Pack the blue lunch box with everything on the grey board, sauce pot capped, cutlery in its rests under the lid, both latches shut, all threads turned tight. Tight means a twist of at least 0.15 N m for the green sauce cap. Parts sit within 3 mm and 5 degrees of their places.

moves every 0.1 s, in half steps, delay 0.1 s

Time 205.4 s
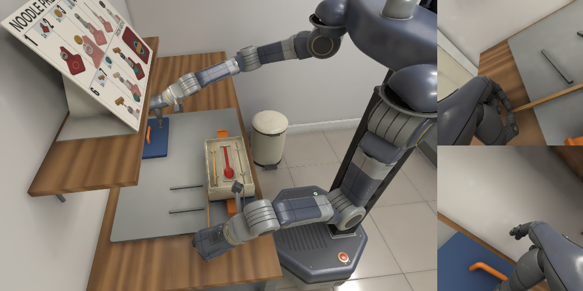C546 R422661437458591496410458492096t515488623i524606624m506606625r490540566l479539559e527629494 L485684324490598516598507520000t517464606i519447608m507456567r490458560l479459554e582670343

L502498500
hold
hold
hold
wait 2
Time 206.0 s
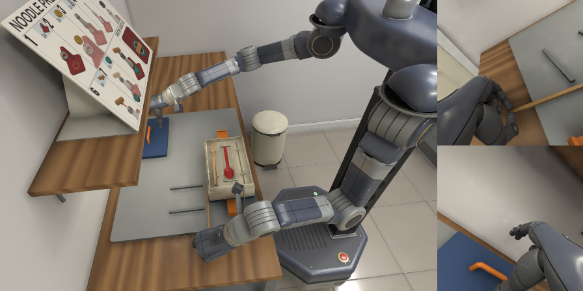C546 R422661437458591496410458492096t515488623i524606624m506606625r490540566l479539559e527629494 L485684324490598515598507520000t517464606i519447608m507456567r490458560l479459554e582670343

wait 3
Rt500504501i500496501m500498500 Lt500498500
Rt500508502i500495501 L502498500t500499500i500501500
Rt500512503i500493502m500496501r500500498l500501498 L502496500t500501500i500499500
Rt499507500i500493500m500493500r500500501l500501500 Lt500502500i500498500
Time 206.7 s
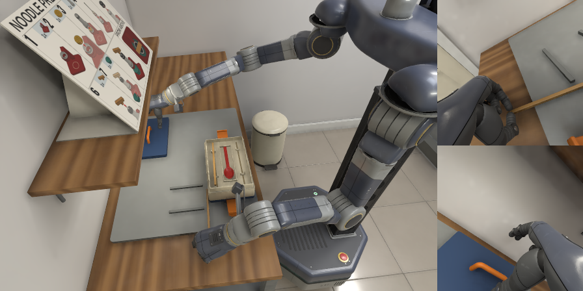C546 R422661437458591496410458492096t515493624i524602625m506605625r490540566l479539559e527629494 L485684324490598515598507520000t517465606i519447608m507456567r490458560l479459554e582670343

Rm500489500r500500501l500500501 L502496500t500504501i500497500
Rt500504499i500493500m500489500 L502494500t500504500i499496500
Rt500504500i500495500m500495500 L501482504t500501500i499495500m500500502r500500502l500500502
Rt500506500i500491500m500492500 L500472514498502500500t500501500i499494500
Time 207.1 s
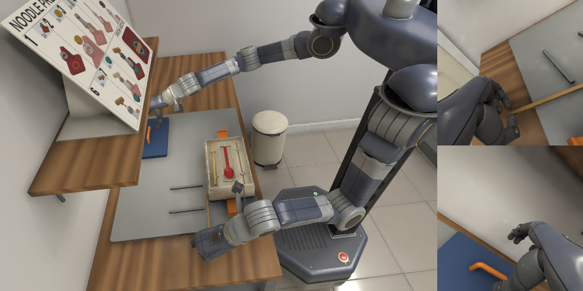C546 R422661437458591496410458492079t515500624i524594625m506593625r490540566l479539560e527629494 L485683324490598515598507520004t517468606i518443608m507456568r490458560l479459554e581670343

Rt500506500i500496500m500495500 L500470540492506499500m500500502
Rt500508500i500493500m500492500 L498476564486510498500m500500502r500500502l500500502e492498497
Rt500510500i500495500 L498488579482512497500m500500505r500500502
Ri500491500m500492500 L498498577482512497500r500500502
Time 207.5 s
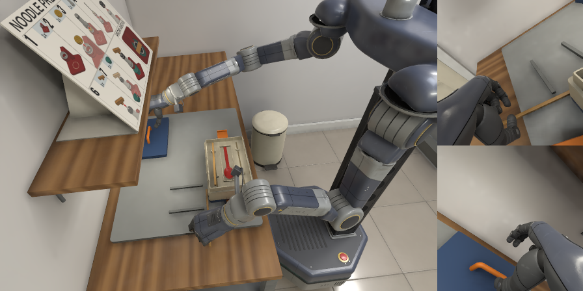C546 R422662437458591496410458492063t515508624i524586625m506586625r490540566l479539560e527629493 L484677334492599508599507514007t517469607i518438608m507456570r490458563l478459557e580669342

Rt500504500i500495500m500495500 L498502562486510498500m500500502r500500502l500501501
Rt500503500i500495500m500495500 L499502542492506499500m499500501
Rt500503500i500496500m500496500 L500500522496504499500r500501501
Rt500499500i500499500m500499500 Lr500501501l501500501
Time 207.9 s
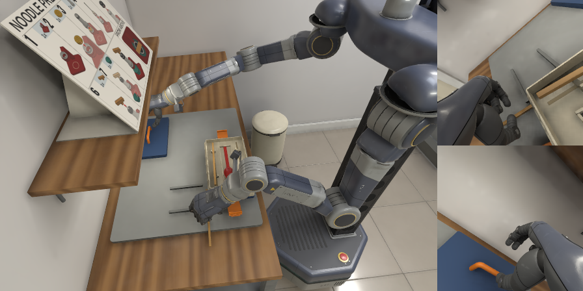C546 R422662437458591496410458492050t515514624i524579625m506579625r490540566l479539560e527629494 L484678346493600500599507508007t517469607i518438608m506457574r490458565l478460558e579670344

Rt500504500i500497500m500497500r500500498l500500499 Ll501500501
Rt500502500i500499500m500499500r500500499 Lr500501501
Rt500504500i500498500m500498500 L502502498l500501501
Rt500501500i500501500r500500501 L500516498500498502500
Rl501500501 L500528500502496502500
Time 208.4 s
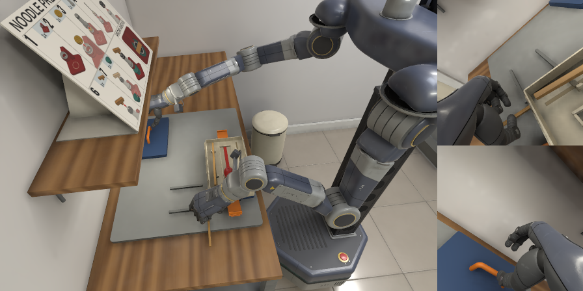C546 R422661437458591496410458492044t515517624i524576625m506577625r490540565l478539559e527629494 L484678346493600499600507507007t517469607i518438608m506457574r490460566l479460559e579670344

Rt500499500i500501500 L502530500
L502522500
Rm500501500 L502512498
hold
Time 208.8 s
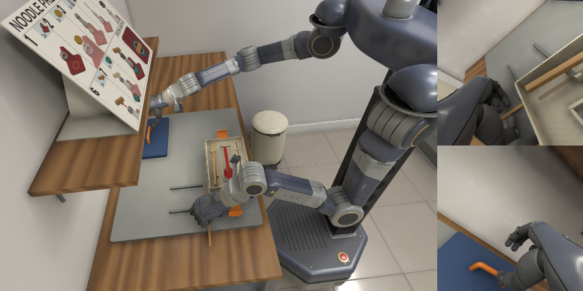C546 R422661437458591496410458492044t515517624i524577625m506576625r490540566l479539560e527629494 L484684346493600500599507509007t517469607i518438608m506457574r490460566l478461560e582670345

hold
L502502500t500496501i500505500
Li501505500
Lt500496500i501506499
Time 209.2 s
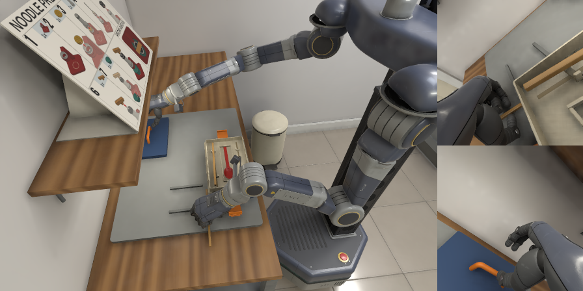C546 R422661437458591496410458492045t515517624i524577625m506577625r490540566l479539560e527629493 L484684346492600500599508509005t517468606i518439608m506457574r490460566l478461560e583670346

Lt500497500i501506500
Li500505500
Lt500498500i500505500
Lt500501500i500501499
Lt501500499i501503498m500500499r500500499l501500499
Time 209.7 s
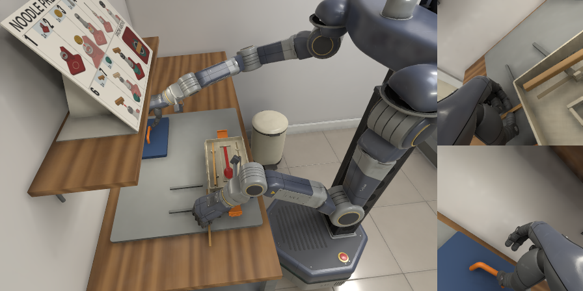C546 R422662437458591496410458492045t515517624i524577625m506577625r490540566l479539560e527629493 L484684346492600500599508509000t517464606i519446608m506457574r490460566l478461560e583671346

Lt501498498i501504497m501500497r500500497l501500497
hold
Lt500497499i500504499m500500497r500500497
Lm500500497r500500497l501500497
Lm500500497
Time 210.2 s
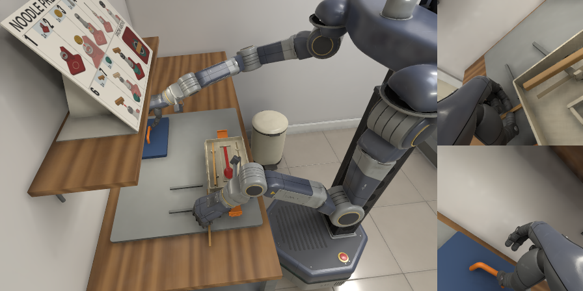C546 R422661437458591496410458492045t515517624i524577625m506577625r490540566l479539560e527629493 L484684346493600500599507509000t518464605i519447607m507457571r490460563l479461557e583671346

Rt500503500i500497500m500497500 L502498500m500500497r500500497
Rt500505500i500498500m500498500r500500499l500500499 L498490500m500500497r500499497l500499498
Rt500503500i500497500m500497500r500499500 L494480499
Rt500502500r500500499 L490476498
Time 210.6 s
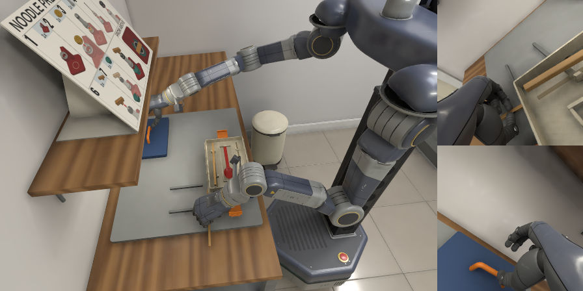C546 R422662437458591496410458492041t515519624i524575625m506575625r490540566l479539560e527629493 L483684346493600500599507509000t517465606i519447608m507457567r490460560l479461554e582670345

Rt500505499i500496499m500497499r500500498l500500498 L492474497t501496499i501504498m500499498r500499499l500499499
Rt500504500i500495500m500495500r500501500l500500501 L496468497
Rt500504500m500495500r500500501l500500501 L500456500
Rt500503500i500496500m500496500 L502438500r499499499
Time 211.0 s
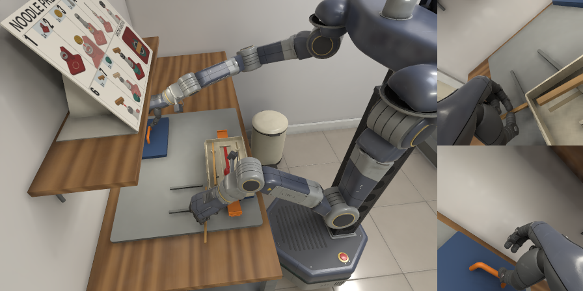C546 R422662437458591496410458492033t515524624i524571625m506572625r490540565l479539558e527629494 L482678346493600500599507509000t517464606i519447608m507456565r490459558l479459553e578669344

Ri500499500m500499500 L504422503
Rt500507499i500497499m500497499r500500497l500500498 L513416518501500496500
Rt500501500i500499500m500499500r500500499l501500500 L526422539501500492500
Rt500504499i500497499m500497499r500500498l500500499 L541450559500498490500
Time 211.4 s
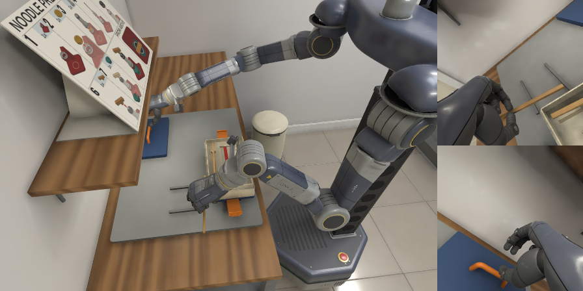C546 R422661437458591496410458492026t515527624i524568625m506568625r490540566l479539559e527629494 L483662348493600500599507509000t518464606i519447608m507456564r490458558l478459552e568665341

Rt500499500i500501500m500500501r500500501l500500501 L553482575500498486500
Rt500498501i500501501r500500501l500500501 L558504582503498484500
Ri500501501 L558512582503498484500
Rr500500501 L556516580503500484500
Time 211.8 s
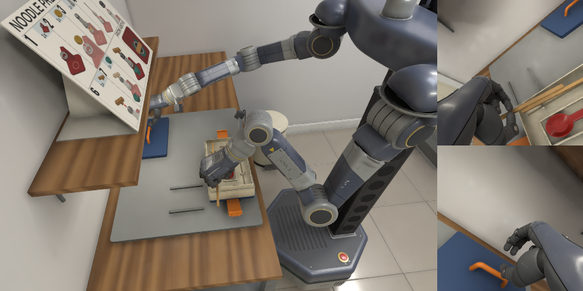C546 R422661437458591496410458492024t515529624i524567625m506567625r490540565l478539559e527629494 L493656363503600501599497510000t518464606i519447608m507456564r490458558l478459552e563664344

Rt500499500 L553516577502500486500
L541512559502498490500e496498514
L528504541501500494500e480486474
L521502532503500494500e460468435
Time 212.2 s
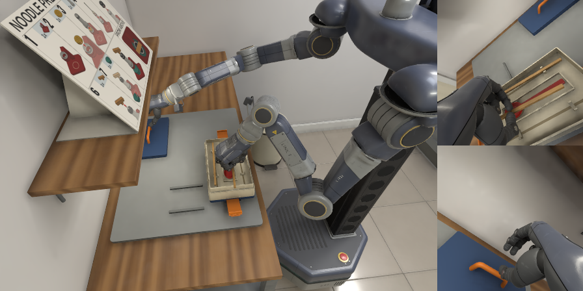C546 R422661437458591496410458492026t515526625i524567626m506567626r490540566l479539560e527629494 L505660380512599502599487512000t518464606i519447608m507456564r490458558l478459552e563664349

L522506526501500492500e454456422
L523508524501500492500e460458443
L521506524501500494500e471470469
L514504516e484484487
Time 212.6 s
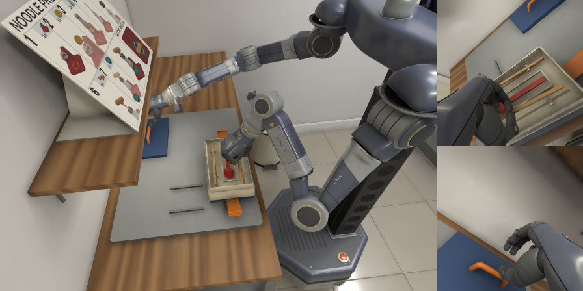C546 R422662437458591496410458492026t515526624i524567626m506567626r490540566l479539560e527629493 L509661386517599502598483511000t518464606i519447608m507456564r490458558l478459552e554656335

hold
L500498498
hold
hold
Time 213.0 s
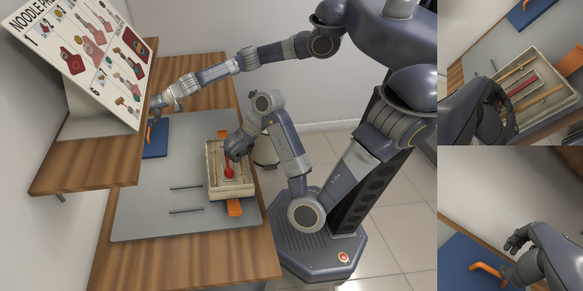C546 R422662437458591496410458492026t515526624i524567626m506567626r490540566l479539560e527629494 L511662388518598502598482511000t518464606i519447608m507456564r490458558l478459552e552654334

L502500500502498500500
L502502500504494501500
L502506500508492499500
L500516500508494499500
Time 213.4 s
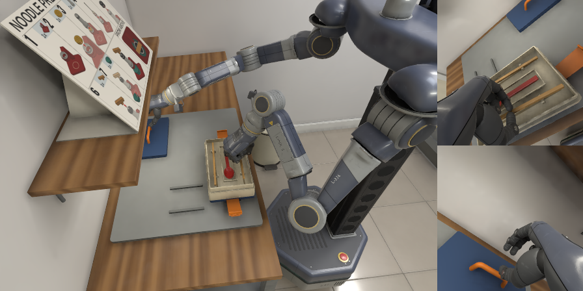C546 R422662437458591496410458492026t515526624i524567626m506567626r490540566l479539560e527629494 L511662388518598504597481513000t518464606i519447608m507456564r490458558l478459552e553655334

L502524498506496501500
L502522498
L502518498
L502510500
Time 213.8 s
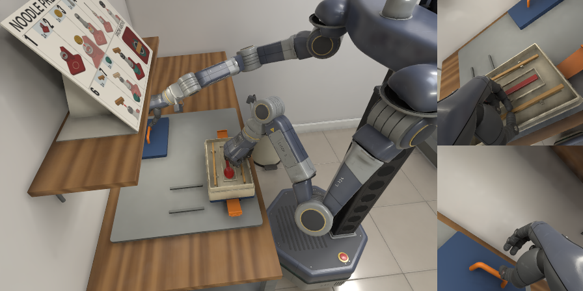C546 R422661437458591496410458492026t515526624i524567626m506567626r490540566l479539560e527629494 L511666388518598510597481515000t518464606i519447608m507456564r490458558l478459552e558658333

hold
hold
Lt500497499i500503498
Lt500499499i500501499
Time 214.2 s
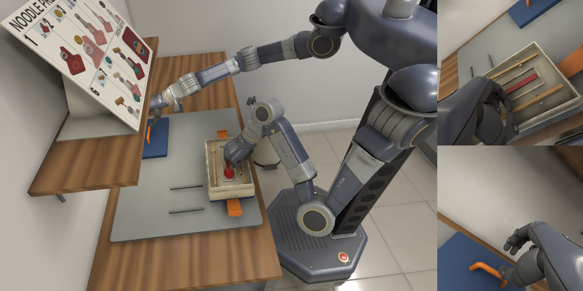C546 R422661437458591496410458492026t515526624i524567626m506567626r490540566l479539560e527629493 L510667388518598509597481515000t518464606i519447608m507456564r490458558l478459552e559659333

L502498498t500501500i500499500
Lt500502500i500497500
L502496498t500504501i500496500
L502492498t500503500i499494500m500501503r500500502l500500502
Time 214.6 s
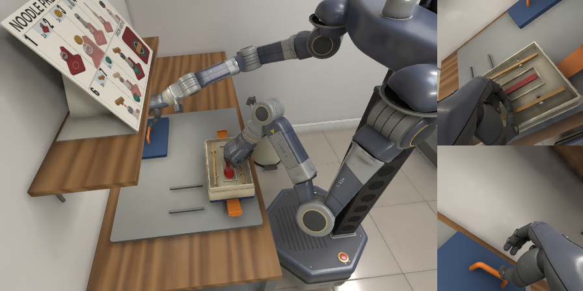C546 R422662437458591496410458492026t515526624i524567626m506567626r490540566l479539560e527629494 L511667388518598509597481515000t517465606i519446608m507456564r490458558l478459552e559659333

L499474496504500501500t500509500i499489500m500500506r500501504l500500503
L495458491508500501500t500503500i499494500m500501507l500501503
L487460478519504505500t500508502i499490500m500500506l500500503
L477468464529506507500t500503500m500500504r500500502l500500502
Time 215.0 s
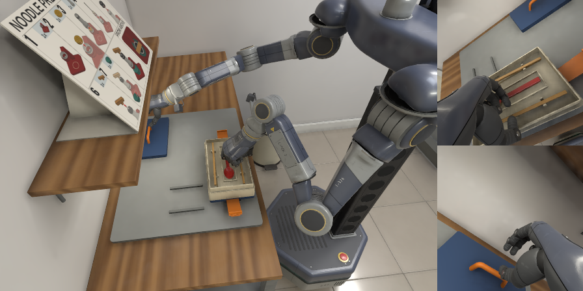C546 R422661437458591496410458492026t515526624i524567626m506567626r490540566l479539560e527629494 L510662388517598512597481515011t517472606i518437608m507456570r490459561l478459555e557657333

L474474457533506507500r500500502l500500502
L474476457533506509500r500500502
L477480464529504509500r500500502e537512486
L484486475521502505500m500500501r500500502l501500501e524506490
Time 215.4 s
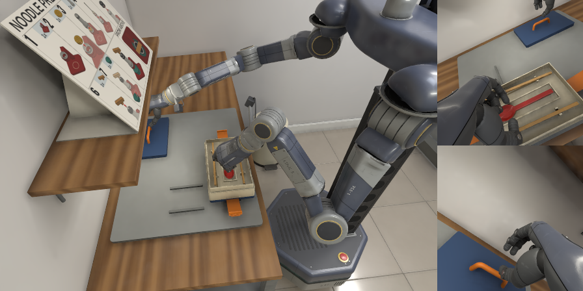C546 R422661437458591496410458492026t515526624i524567626m506567626r490540566l479539560e527629494 L504656380513593534599484506017t517475607i517431608m507456574r490459563l478460558e565660329

L494494487
L501498496504500501500
Lr500501501l500501501
hold
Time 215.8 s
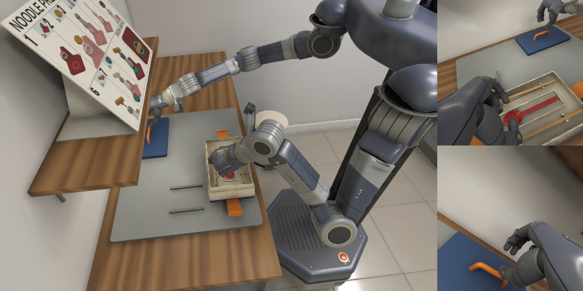C546 R422662437458591496410458492026t515526624i524567626m506567626r490540566l479539560e527629493 L502654377511589543599486503017t517475606i517430608m507456574r490459565l478460558e568661328

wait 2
Lt499501501i499499502l501500500
Lt500506508i498492510
Lt500518516i497478516
Lt501529516i499471513
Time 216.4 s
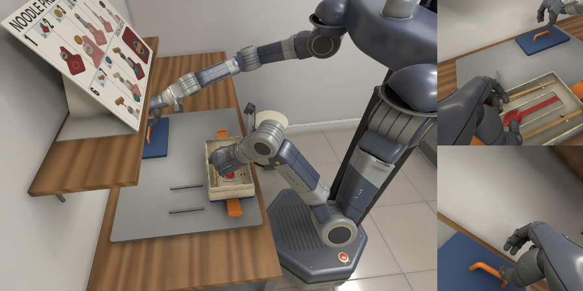C546 R422662437458591496410458492026t515526624i524567626m506567626r490540566l479539560e527629493 L502654377511589544599486503023t517479611i516425615m507456574r490460566l479461559e569661328

Lt499530509i500477506
Lt499519502
Lt498508499i501494499
Lt498503499i500496499
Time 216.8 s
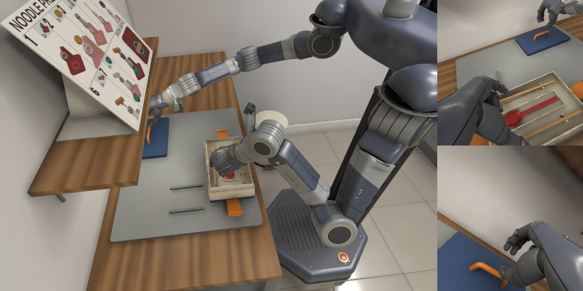C546 R422661437458591496410458492026t515526624i524567626m506567626r490540566l479539560e527629493 L502654377511589543599486503068t517510624i515398625m507456574r490460566l479461559e569661328

hold
hold
L502500500t500498500i500501500
L498508502t500493501i500505501
L494514501i500505501
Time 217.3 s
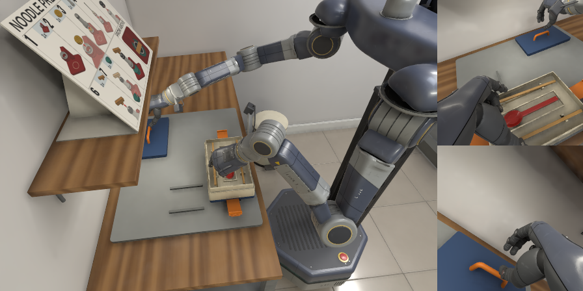C546 R422661437458591496410458492026t515526624i524567626m506567626r490540566l479539560e527629493 L502654377511589544599486503071t515511623i515395624m507456574r490460566l479461559e569661328

L492516499498500500500t500494501i500507502
L494514499t500499500i500503501
L498508502
hold
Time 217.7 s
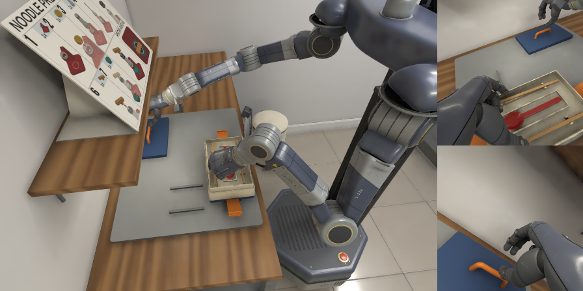C546 R422662437458591496410458492026t515526624i524567626m506567626r490540566l479539560e527629493 L500657377512590543599486503060t515504624i515402626m507456574r490460566l479461559e570662329

L502500500
hold
L502500498
L502502498
L502506498502502502500
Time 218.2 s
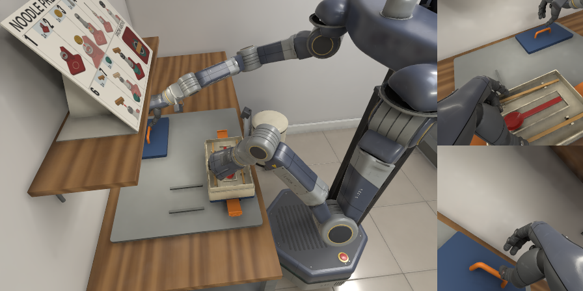C546 R422661437458591496410458492026t515526624i524567626m506567626r490540566l479539560e527629493 L500658377512590543599486503061t515505624i515401626m507456574r490460566l479461559e570662329

L502510498
L502510498
L502506498
L504502499
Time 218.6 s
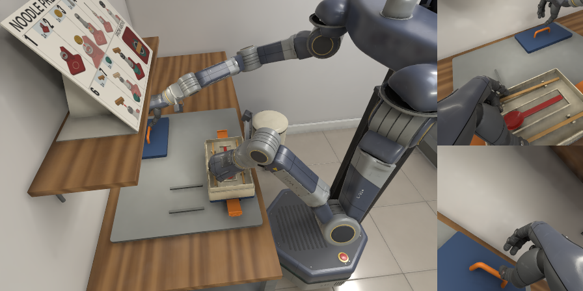C546 R422661437458591496410458492026t515526624i524567626m506567626r490540566l479539560e527629493 L500660377511589543599486502061t515505624i515401626m507456574r490460566l479461559e572664330

L506498499
L506498501
L506500501
L506498501
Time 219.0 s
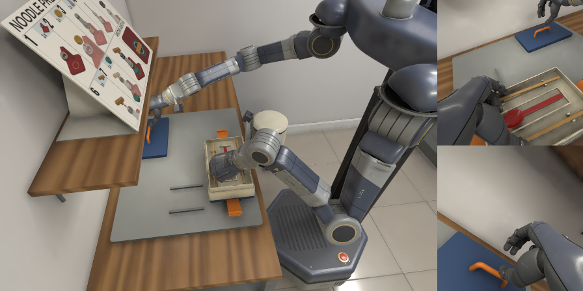C546 R422661437458591496410458492026t515526624i524567626m506567626r490540566l479539560e527629493 L500660377511589543599486503061t515505624i515401626m507456574r490460566l479461559e573664330

L504490501
L502482500
L502472498
L502466498
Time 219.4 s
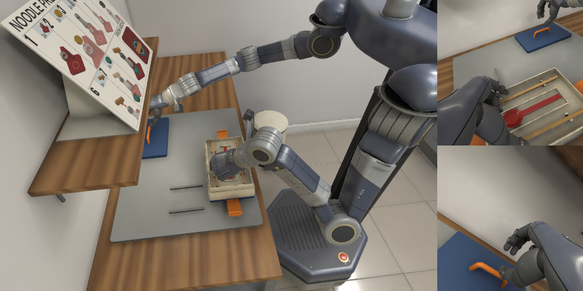C546 R422661437458591496410458492026t515526624i524567626m506567626r490540566l479539560e527629493 L501659377511589543599486503061t515505624i515401626m507456574r490460566l479461559e572663330

L502476500
L502490500
hold
hold
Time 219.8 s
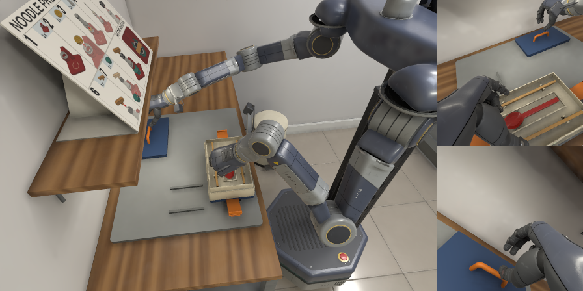C546 R422662437458591496410458492026t515526624i524567626m506567626r490540566l479539560e527629493 L501654377511590543599486503061t515505624i515401626m507456574r490460566l479461559e568661328

R502512500 L505490483504498503500t500497500i500501500
R502524500 L508482461507496507500t500492501i500506501m500500498r500499499l500500499
R502518498 L513494433512492514500t500495500i500503500m499500500r500499500l500500501
L516512411515490519500t500494500i500508500
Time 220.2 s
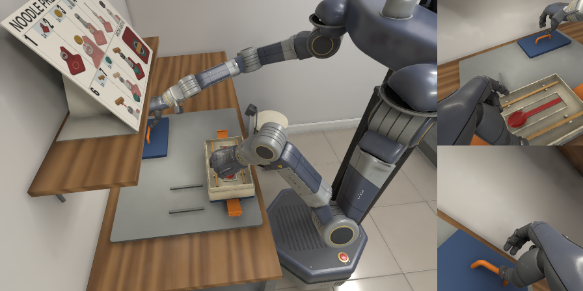C546 R422664437458591496410458492026t515526624i524567626m506567626r490540566l479539560e528630493 L501652373508589546599489504057t515502624i515403626m507456574r490460566l479461559e570662328

R504498499500498502500 L517524404517488521500t500496500i500509499m500500501r500500501l500500501
L517530404517488521500t500492500i500510499
R502498502500500500500 L517532406517488519500i500504500
L514530409517488519500t500493500i500503500m500500499r500500499l501500499
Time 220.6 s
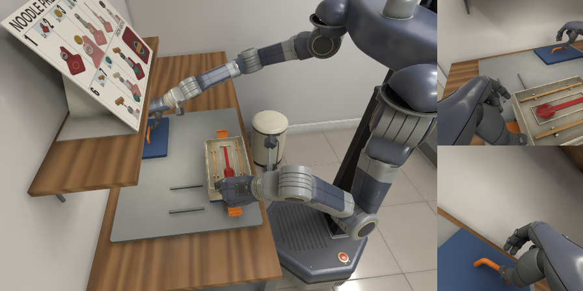C546 R422665437458590496410457491026t515526624i524567626m506567626r490540566l479539560e528631493 L504656353491582557599503512045t515495624i515414625m506456574r490459566l478461560e589670337

L512524425514488514500t500498500i500504500m499500500r500501500l501500500
L510516447509492509500t500496500i500505500m499500500
L506508473503496505500t500496500i500505500m500500501
Li500505500
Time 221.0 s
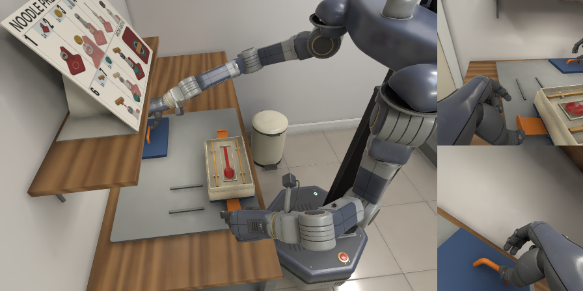C546 R422665437458591496410458491026t515526624i524567626m506567626r490540566l479539560e528631493 L506661337477574564597512521037t515490624i515419625m506456574r490460566l479461560e595671345

Lt500497500i500504500r500499500
L502498502500500500500t500497500
Lt500496500
Li500504500m500500499r500500499l500500499
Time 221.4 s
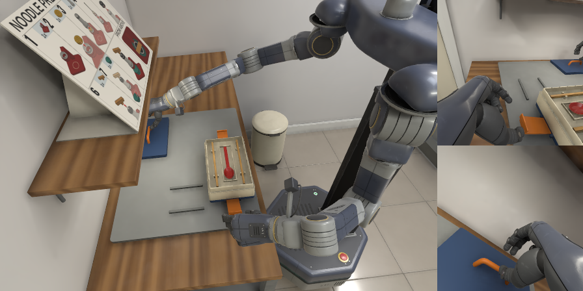C546 R422665437458591496410458491026t515526624i524567626m506567626r490540566l479539560e528631493 L506661336476573564597513522030t515485624i515424625m506456575r490460566l479461560e595672345

R502506500 L502500500t499500500i500501500
R502522500 Lt500499500
R502534500t500502500i500499500m500499500
R504534501t500507499i500497499m500496499r500500499l500500499 Lt500499500m500500501l500500501
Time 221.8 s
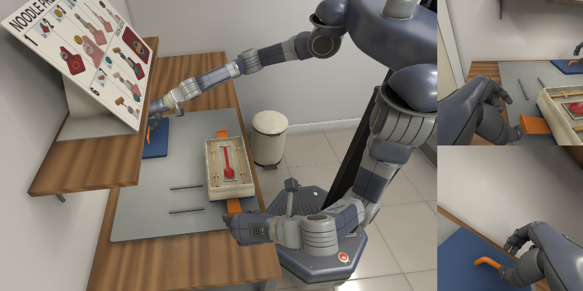C546 R422667437458591496410458491026t515526624i524567626m506567626r490540566l479539560e528632492 L506661336476573564597513522027t515483624i515425625m506456574r490460566l479461559e595672345

R504524501t500502500i500499500m500499500r499500500l501500500 Lr500500501
R502512500500502500500t500506499i500496500m500496499r500500499l500500499
Rt500499500i500501500m500499500r500500501l501500500
Ri500499500m501500500
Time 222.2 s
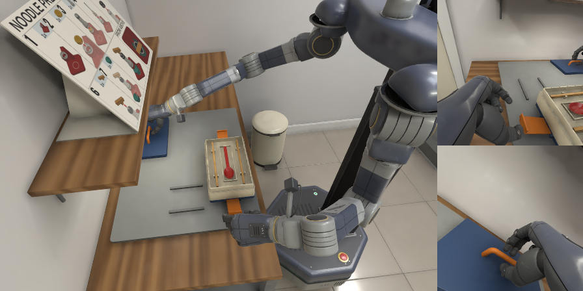C546 R422673437458591496410458492020t515530624i524565625m506565625r490540566l479539559e530635491 L506662336476573564597513522027t515482624i515425625m506456575r490460566l479461560e595672345

Rt500502500i500495500m500496500l500500501
Ri500496500
Rt500503500i500495500m500495500
Rt500503500i500495500m500495500
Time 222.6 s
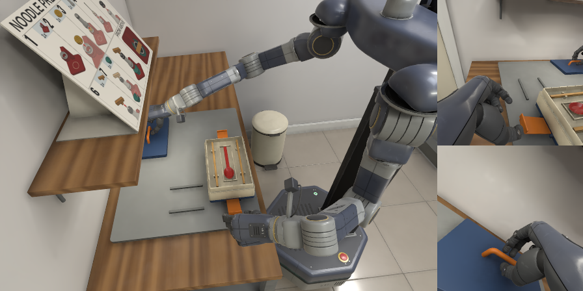C546 R422673437458591496410458492014t515532624i524561625m506561625r490540566l479539560e530635491 L506662336476573564597513522027t515482624i515425625m506456575r490460566l479461560e595672345

Rm500496500
Rt500503500i500495500m500495500
Rt500498500i500494500m500501500
Rt500503499i500498499m500498499r500500499l501500499
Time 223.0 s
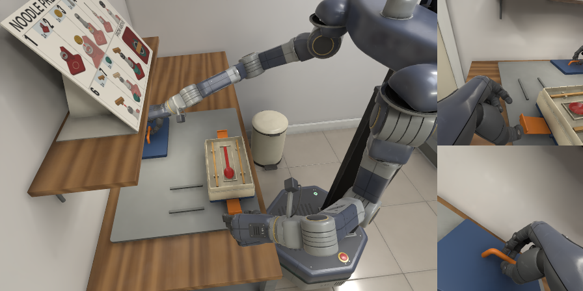C546 R422673437458591496410458492008t515534624i524557626m506557626r490540566l478539560e530635491 L506662336476573564597513522027t515482624i515425625m506456575r490460566l479461560e595672345

Rt501509497i499496498m500496498r500500497l501500498
Rt501516495i498495497m499493497l501500497
Rt501514496r500500497
Ri499494498r500500497l501500497
